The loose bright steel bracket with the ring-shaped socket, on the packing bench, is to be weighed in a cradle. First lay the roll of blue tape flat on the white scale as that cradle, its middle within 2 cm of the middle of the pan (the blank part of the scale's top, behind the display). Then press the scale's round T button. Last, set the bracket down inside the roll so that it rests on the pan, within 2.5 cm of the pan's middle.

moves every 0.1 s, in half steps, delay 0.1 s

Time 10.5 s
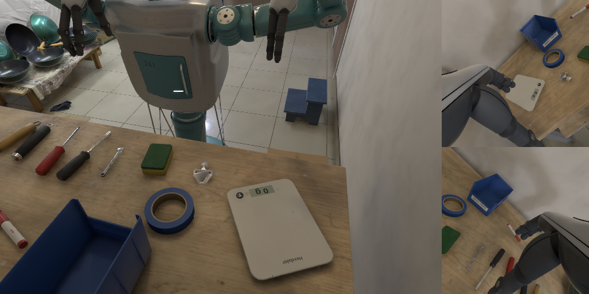C542 R424556410500600500471500404096t515488623i521606624m504606625e364522461 L529559403500600500529500596096t515512623i521394624m504394625e577557465

hold
Lm500502500
Li498500500m500519499
Li496500500m500544485
Li495500500m501555462
Lm502541456
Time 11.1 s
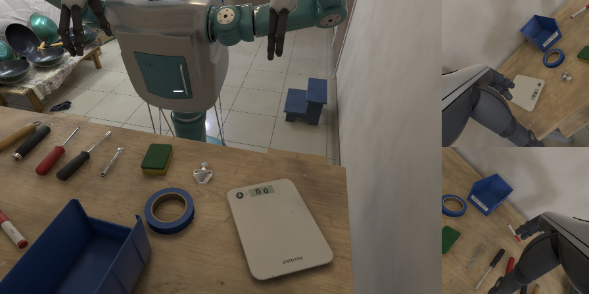C542 R424556410500600500471500404096t515488623i521606624m504606625e364522461 L529559403500600500529500596086t515512623i518395624m504428617e577557465

Li498500500m502518469
Lm501504487
Lm500501494
Li500501500m500500495
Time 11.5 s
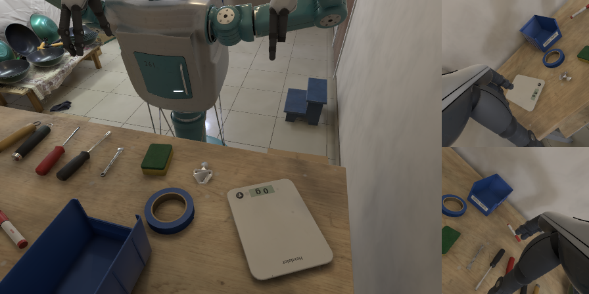C542 R424556410500600500471500404096t515488623i521606624m504606625e364522461 L529559403500600500529500596072t515512623i516395624m506456578e577557465

L489508490t500494501i500506501
L473522478t500489501i500511501
L455536464t500488501i500514501
L442546453t500487500i500514500
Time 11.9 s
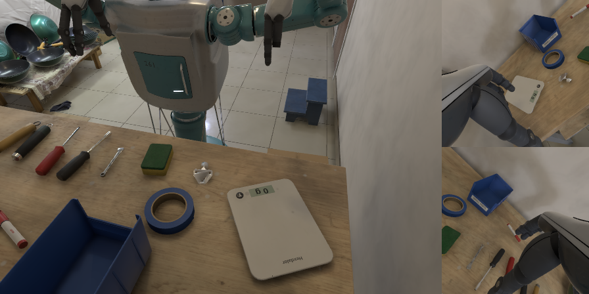C542 R424556410500600500471500404096t515488623i521606624m504606625e364522461 L525562400500600500529500596059t515504624i516404625m506457574e576556463

L434550447t500488500i500513500
L431552444t500487500i500513500
L432552442t500487500i500513500
L431552444t500489500i500505500
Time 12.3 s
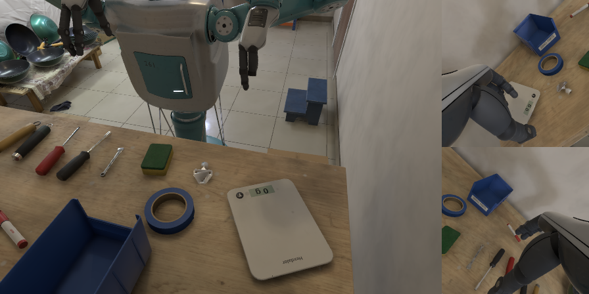C542 R424556410500600500471500404096t515488623i521606624m504606625e364522461 L512573389501600501529499596035t515489624i516421625m506457574e572545459

L431552444t500491500i500505500
L431552444t500499500i500505500
L432554442t501490498i501515497m500500498
L431554444t500499500i499500500m500500501
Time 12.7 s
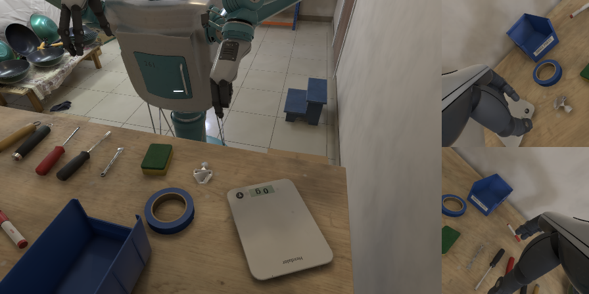C542 R424556410500600500471500404096t515488623i521606624m504606625e364522461 L497584377501600501529499596022t515480624i516429625m506457574e561532449

L431554444t500492499i500505499m500500499
L431554444t499503501i499493502m500500501
L435558445e442516426
L438562449e456544424
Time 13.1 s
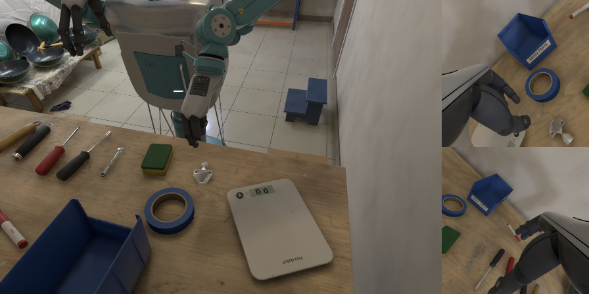C542 R424556410500600500471500404096t515488623i521606624m504606625e364522461 L482596365501600501529499596017t515476624i515431625m506457573e545526434

L449566454i500498500e466556431
L456566462e472558443
L467556471e480550458
L478544481e485536471
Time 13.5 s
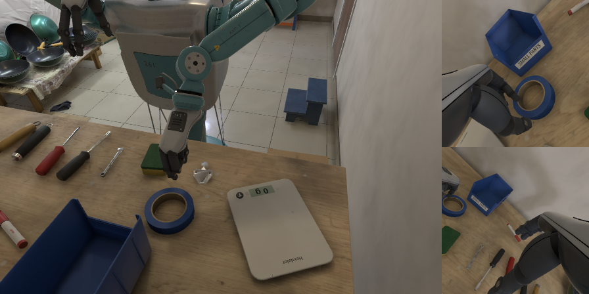C542 R424556410500600500471500404096t515488623i521606624m504606625e364522461 L472610356501600501529499596021t515478625i515428626m506457574e537537420

L490528489e492524483
hold
L499502497
hold
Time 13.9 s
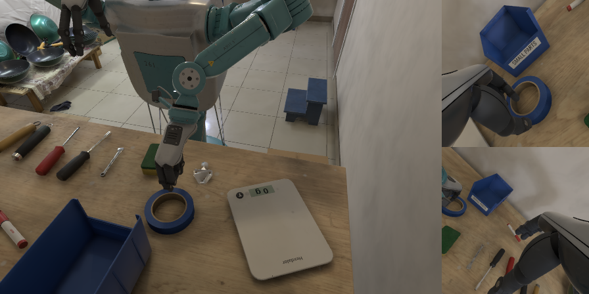C542 R424556410500600500471500404096t515488623i521606624m504606625e364522461 L470615354500600500529500596021t515478625i515428626m506457574e535542415

L500500500t501498500i500502500
L500512500t501496499i500504499
L500532500t501492498i501508498m500500497
L500546500t500499500i500501500m500500501
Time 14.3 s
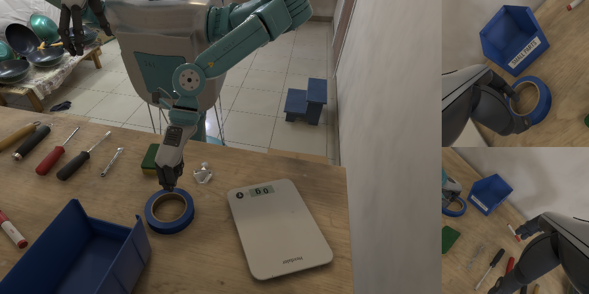C542 R424556410500600500471500404096t515488623i521606624m504606625e364522461 L469617354500600500529500596017t515476624i516430625m506457574e534542415

L500550500m500500501
L500546500i499497501
L500536500
L500520500t500501500
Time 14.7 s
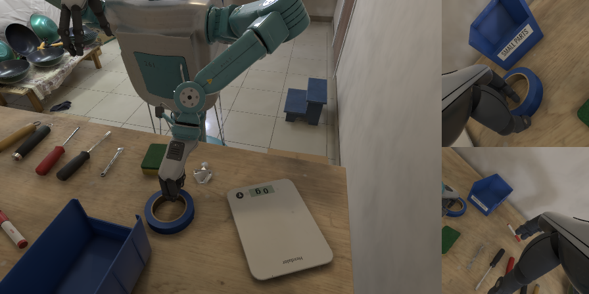C542 R424556410500600500471500404096t515488623i521606624m504606625e364522461 L469627354500600500529500596017t515475624i515430626m506457574e533547413

L500508500
hold
hold
Lt500497500i500504500
Lt500495500i500506500
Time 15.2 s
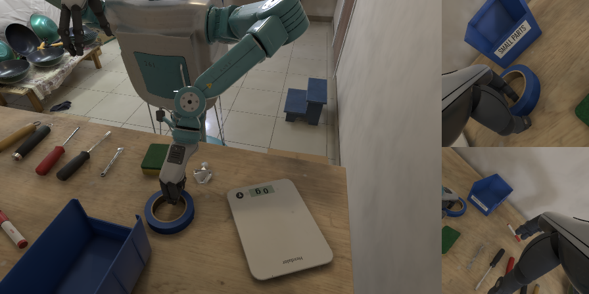C542 R424556410500600500471500404096t515488623i521606624m504606625e364522461 L469629354500600500529500596018t515476624i515430626m506457574e533548412

Li500506500
Lt500496500i500506500
Lt500496500i501506500
Li501506500
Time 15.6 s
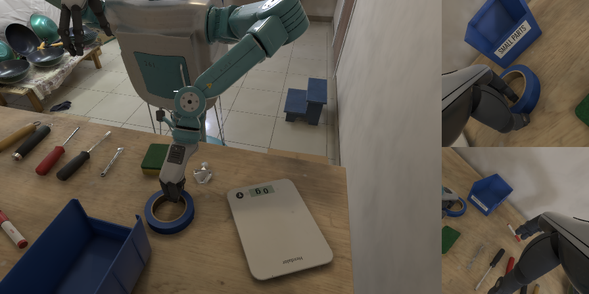C542 R424556410500600500471500404096t515488623i521606624m504606625e364522461 L469629354500600500529500596009t515471624i515437626m506457574e533548412

Lt500496500i501506500
Lt500495499i500507498
Lt501485495i502516493m500500497
Lt502475490i504525488
L500494500t503472488i505526487m500500497
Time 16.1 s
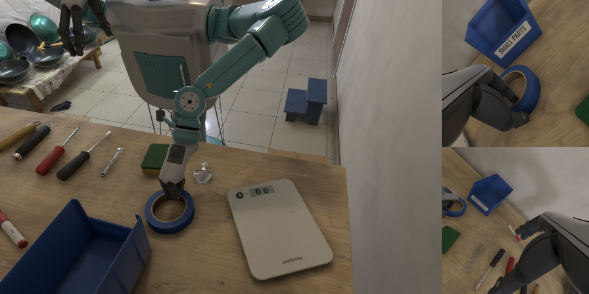C542 R424556410500600500471500404096t515488623i521606624m504606625e364522461 L469629354500600500529500596005t515469624i516442626m506457574e533548412

L500470500i505527487m500500497
L507446499t503473489m500500497
L529430494m500500497
L554432488m500500497
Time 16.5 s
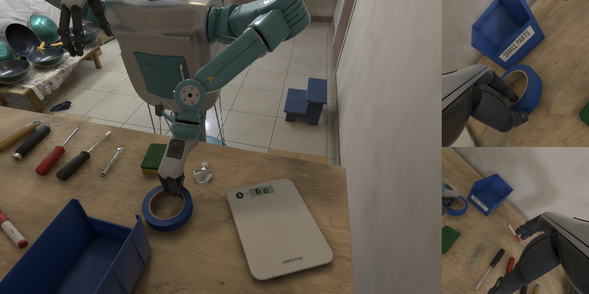C542 R424556410500600500471500404096t515488623i521606624m504606625e364522461 L470623354500600500529500596003t515467624i516442625m506456569e534545414

L580456480
L597482477m500500497
L604496476
L604500476m500500497
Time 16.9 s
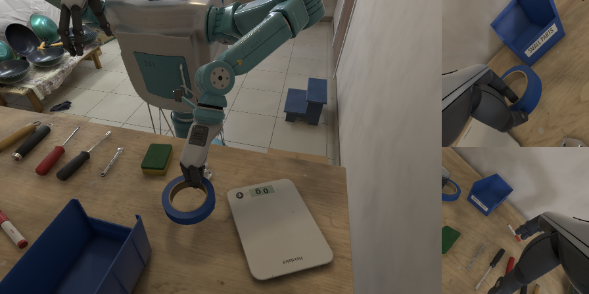C542 R424556410500600500471500404096t515488623i521606624m504606625e364522461 L486613350500600500529500596003t514467624i516442625m506456566e545544421

L601500477
L603500477
L604500476m500499499
L601504477
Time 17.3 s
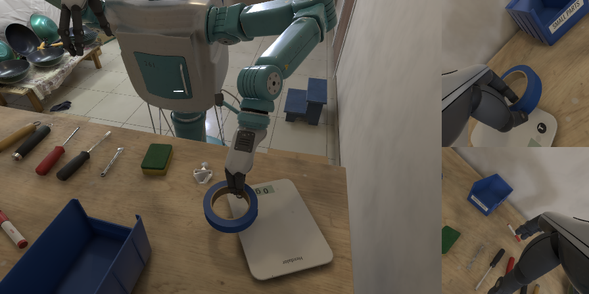C542 R424556410500600500471500404096t515488623i521606624m504606625e364522461 L508613345500600500529500596003t514467624i516442625m507456563e556550427

L589516480
L572530483
L547540489
L523540493
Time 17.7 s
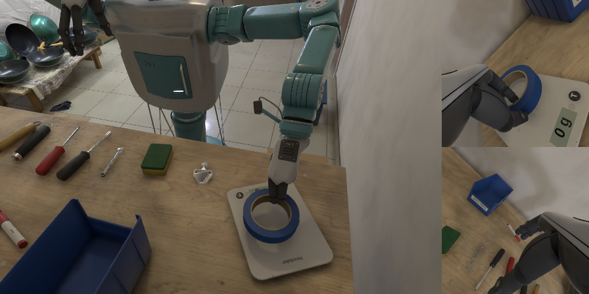C542 R424556410500600500471500404096t515488623i521606624m504606625e364522461 L527617341500600500529500596003t514467624i516442625m507455563e560556430

L508532497
L503522499
hold
hold
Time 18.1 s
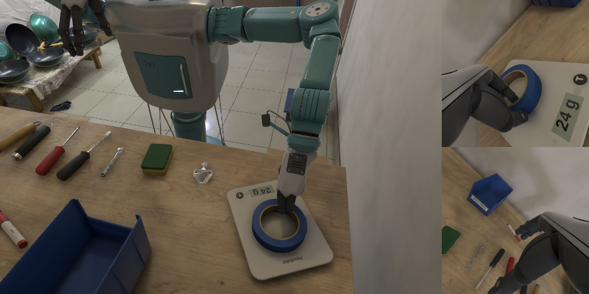C542 R424556410500600500471500404096t515488623i521606624m504606625e364522461 L530624340500600500529500596004t514467624i516442625m507455563e560558429

hold
L500502500t504481493i504519492
Lt501494498i501506498
Lt499501500i499500500
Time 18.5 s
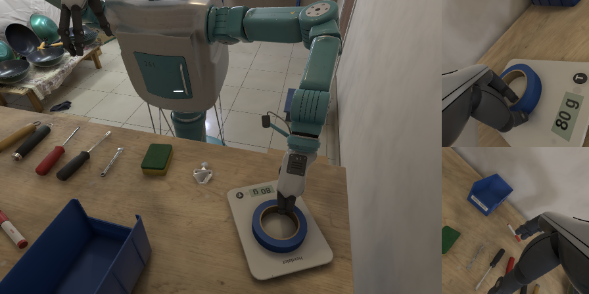C542 R424556410500600500471500404096t515488623i521606624m504606625e364522461 L530624340500600500529500596004t515467624i517442625m507455563e560558429

Lt499501500i497499500
Lt501501500i499498500
Lt501502500i499498500
Lt501505500i499493500m500500502
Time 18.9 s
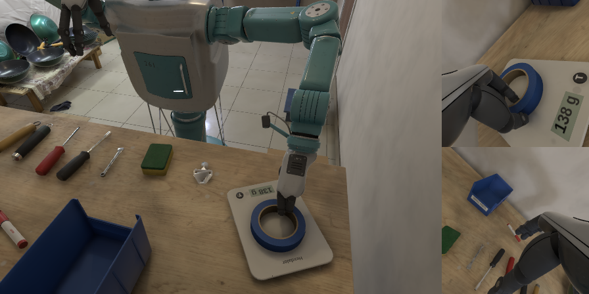C542 R424556410500600500471500404096t515488623i521606624m504606625e364522461 L530624340500600500529500596007t514470624i516440626m507455563e560558429

Lt500508500i499489499m500501505
Lt500505500i499492499m500501504
Li500496500m500501507
L500494500m500500506
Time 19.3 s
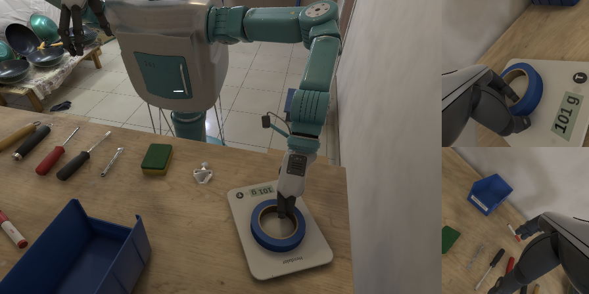C542 R424556410500600500471500404096t515488623i521606624m504606625e364522461 L530624340500600500529500596018t514477624i515431625m507456567e560558429

L500470500m500500506
L495450502500504500500m500500502
L483450512504516497500m500500502
L473462520506528496500
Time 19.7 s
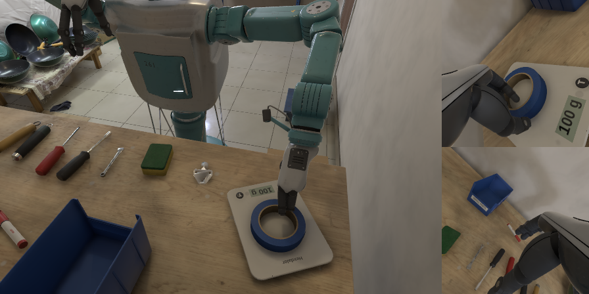C542 R424556410500600500471500404096t515488623i521606624m504606625e364522461 L530619340500600500530500595019t514477624i515430626m507457573e561557430

L467480524509534495500
L464496525509536495500
L462504524507534494500
L462504524507534494500
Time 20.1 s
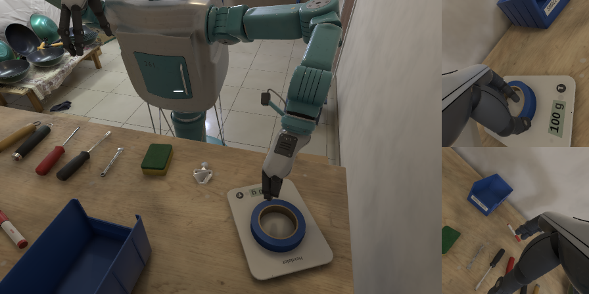C542 R424556410500600500471500404096t515488623i521606624m504606625e364522461 L523614345504600505551494586019t514477624i515430626m507457574e560555430

L462504529509534495500
L462508529508532497500
L464522525506526496500
L470536521505520498500
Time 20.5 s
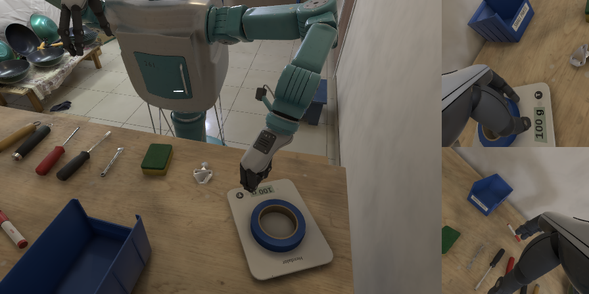C542 R424556410500600500471500404096t515488623i521606624m504606625e364522461 L515615351509599508570488570019t514477624i515430626m507457574e558555427

L482540514503510499500e501518494
L494534504
L500528500
L500520500
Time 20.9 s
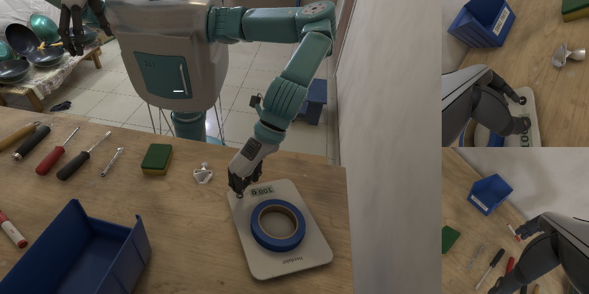C542 R424556410500600500471500404096t515488623i521606624m504606625e364522461 L511622354512599509576485563019t514477624i515430626m507457574e557558426

L500510500
L502506501
hold
hold
L498480504502506501500
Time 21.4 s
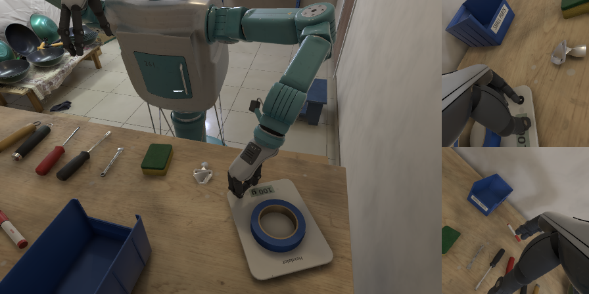C542 R424556410500600500471500404096t515488623i521606624m504606625e364522461 L511624354511599509576486564018t514477624i515431625m507457574e557558425

L495456506502512501500
L482452516498522504500
L467464529497530505500
L461482532497534505500
